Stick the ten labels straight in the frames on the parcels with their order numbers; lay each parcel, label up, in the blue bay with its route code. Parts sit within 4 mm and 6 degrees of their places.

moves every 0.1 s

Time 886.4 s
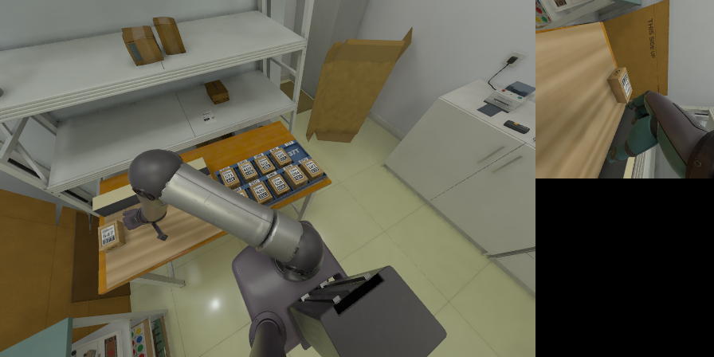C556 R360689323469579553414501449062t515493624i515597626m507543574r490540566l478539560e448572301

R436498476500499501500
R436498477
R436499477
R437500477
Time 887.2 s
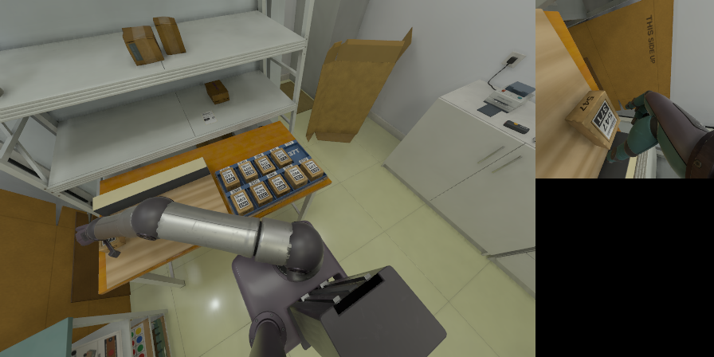C556 R322692310469579553414501449062t515493624i515597626m507543574r490540566l478539560e435601291

hold
hold
hold
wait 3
R503498500
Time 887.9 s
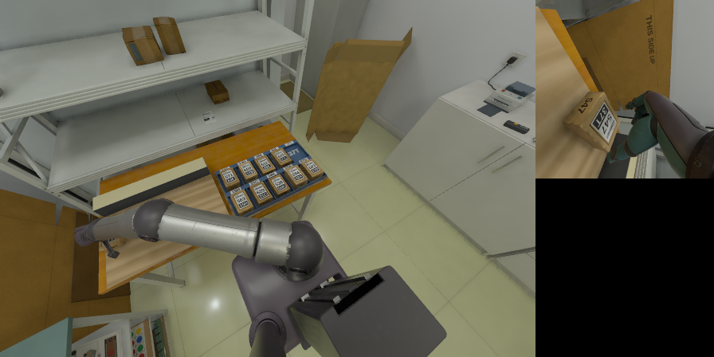C556 R321693310468579553414500449062t515493624i515597626m507543574r490540566l478539560e435603291

hold
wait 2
R502499500
hold
hold
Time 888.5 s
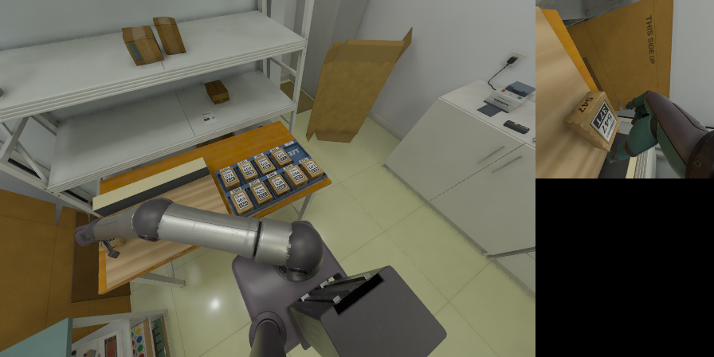C556 R321692310468579553414500449062t515493624i515597626m507543574r490540566l478539560e435603291

R502513500
R502525500
R502531500
R501524500
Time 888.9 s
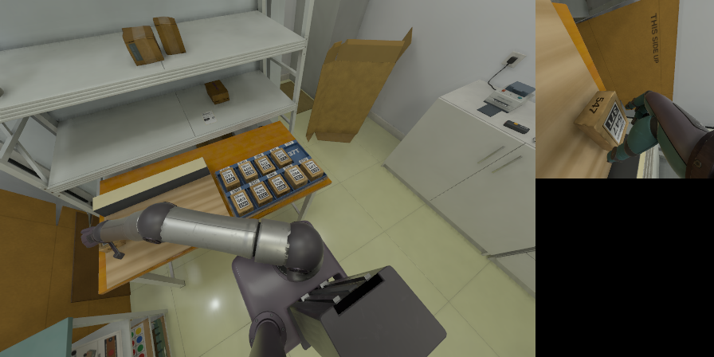C556 R321700310469579553414500449062t515493624i515597626m507543574r490540566l478539560e434608291

R501513499
R502505499
hold
Ri500504499
